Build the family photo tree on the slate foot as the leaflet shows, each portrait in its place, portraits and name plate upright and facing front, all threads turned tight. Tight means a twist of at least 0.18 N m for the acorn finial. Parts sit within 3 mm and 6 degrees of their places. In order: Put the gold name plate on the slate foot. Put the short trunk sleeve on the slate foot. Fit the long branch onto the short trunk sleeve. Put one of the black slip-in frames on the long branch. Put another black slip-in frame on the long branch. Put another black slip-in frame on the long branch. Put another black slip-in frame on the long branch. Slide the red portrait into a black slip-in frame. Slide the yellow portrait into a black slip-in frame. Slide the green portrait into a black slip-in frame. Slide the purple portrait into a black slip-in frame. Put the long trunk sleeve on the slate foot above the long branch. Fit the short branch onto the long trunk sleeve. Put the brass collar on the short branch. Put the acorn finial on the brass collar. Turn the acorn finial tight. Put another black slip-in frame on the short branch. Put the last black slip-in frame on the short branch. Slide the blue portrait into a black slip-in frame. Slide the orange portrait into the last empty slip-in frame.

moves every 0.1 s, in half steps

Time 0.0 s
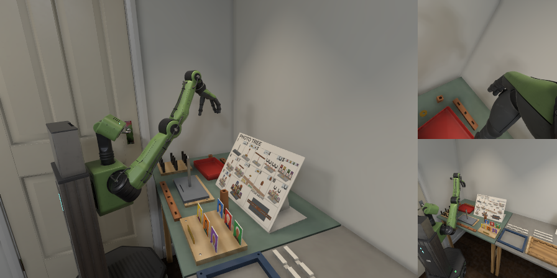C517 R498551562500600500578500563096t515488623i521606624m504606625r487607622e450561516

hold
R500498500
R500494500e500494500
R500486500e502488502
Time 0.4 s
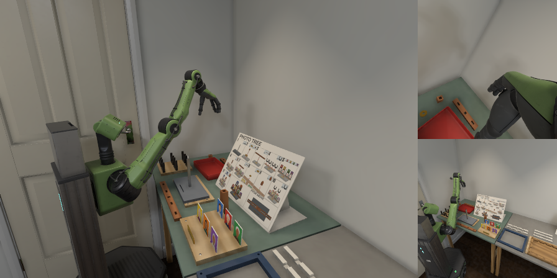C517 R498550561500600500578500563096t515488623i521606624m504606625r487607622e450560515

R500480500e502482502
R500474500e502474500
R500466500e502468500
R500460502e502460502
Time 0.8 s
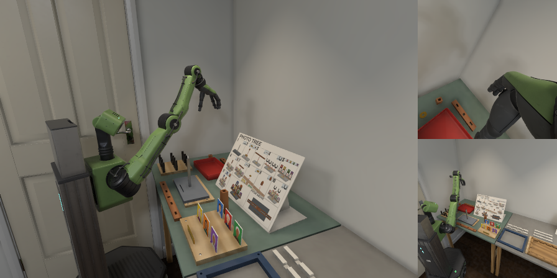C517 R498543561500600500578500563096t515488623i521606624m504606625r487607622e450555515

R500454502e496452497
R500450502e485438490
R498444500e471420477
R498446500e482432485
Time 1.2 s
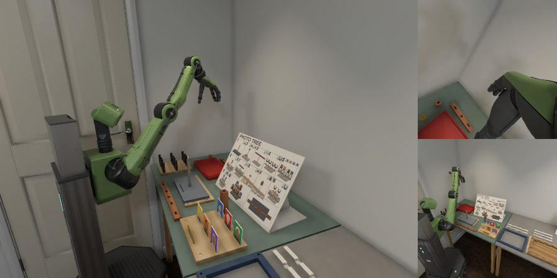C517 R497532561500600500578500563096t515488623i521606624m504606625r487607622e447541513

R500450500e496450497
R504454503e500456500
R502452500e495450495
R498450500e498452498
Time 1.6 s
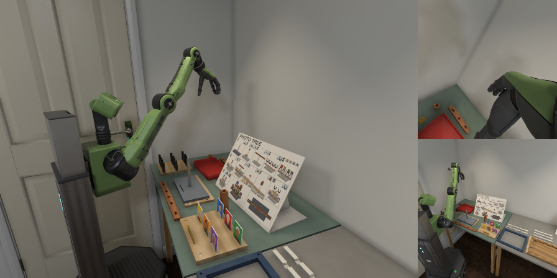C517 R498522561500600500578500563096t515488623i521606624m504606625r487607622e446530512

R498452500e502458502
R502456502e504460503
R502456502e502458500
R500452500e498454498
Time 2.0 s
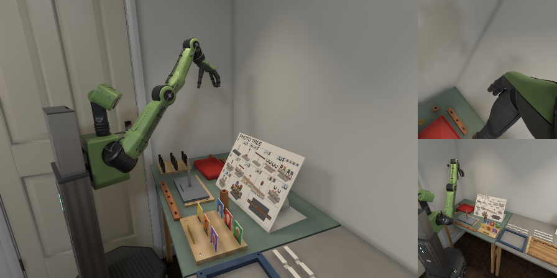C517 R498512562500600500578500563096t515488623i521606624m504606625r487607622e447521513

R498452500e496452497
R500452500e497450495
R502452500e497450495
R500454500e504460503
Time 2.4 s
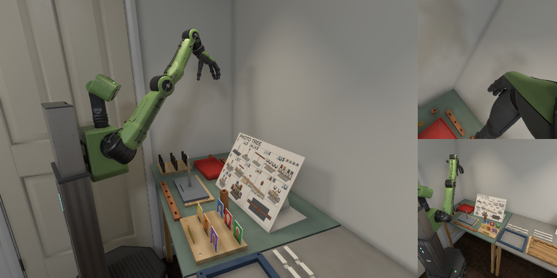C517 R498502561500600500578500563096t515488623i521606624m504606625r487607622e446510512

R500454500e502458502
R502454502e498452498
R500450500e494450497
R498450500e496452497
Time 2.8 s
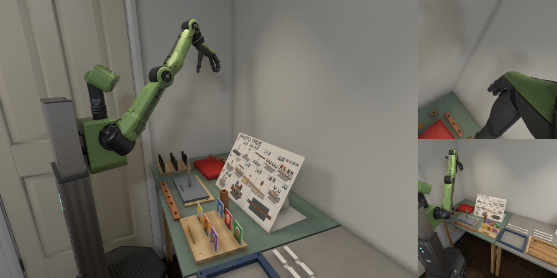C517 R498492561500600500578500563096t515488623i521606624m504606625r487607622e446500512

R500456500e505462505
R502458502e505462505
R502456502e502458502
R498450500e495448495
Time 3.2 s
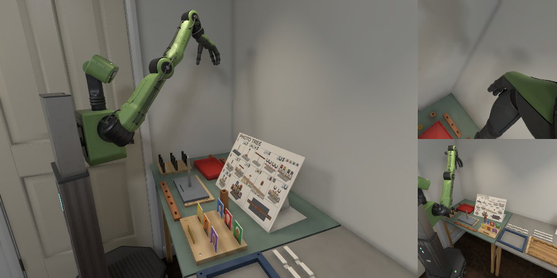C517 R498483562500600500578500563096t515488623i521606624m504606625r487607622e447491513

R498450500e496452497
R498450500e496452497
R502456502e504460503
R502456502e504460503
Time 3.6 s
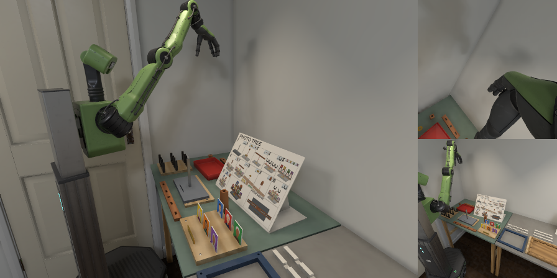C517 R498473562500600500578500563096t515488623i521606624m504606625r487607622e446481512

R500454500e498454498
R498450500e495450495
R498452500e500454500
R500454500e502458502
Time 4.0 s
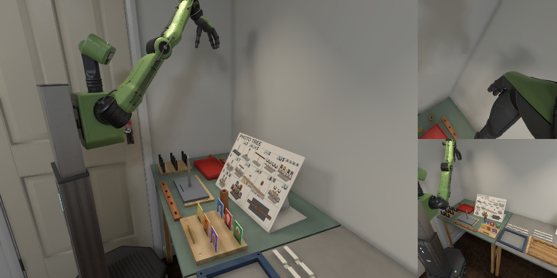C517 R497464561500600500578500563096t515488623i521606624m504606625r487607622e446471512

R502456502e504458503
R502458500e509466507
R500462500e518480515
R500468500e525492520
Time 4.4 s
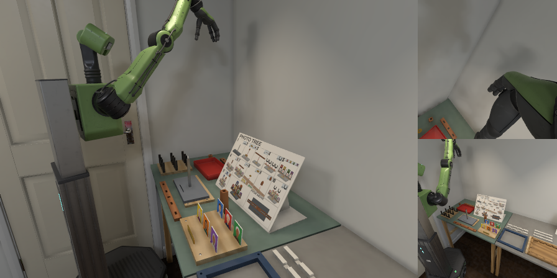C517 R498454561500600500578500563096t515488623i521606624m504606625r487607622e448464514

R500476500e514488512
R500484500e504486503
R498490500e498488498
hold
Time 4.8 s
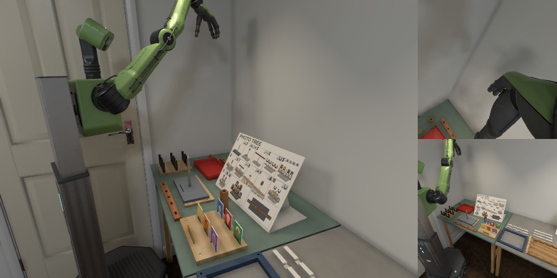C517 R498451562500600500578500563096t515488623i521606624m504606625r487607622e450461516

hold
hold
hold
R500492500e500492500
